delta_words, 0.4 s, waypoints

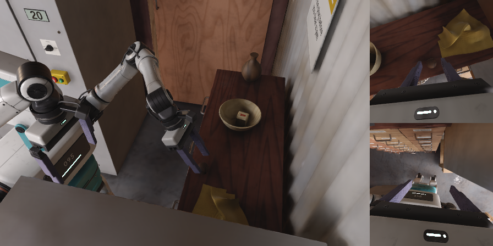R -300 609 446, 1 100 0, -40 0 -91, 128. L 34 776 552, 46 87 -20, -40 0 -92, 64. Camera 836, -2 73 68, 100 2 0

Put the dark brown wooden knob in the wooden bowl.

R right 0 L right 6 down 34 near 3
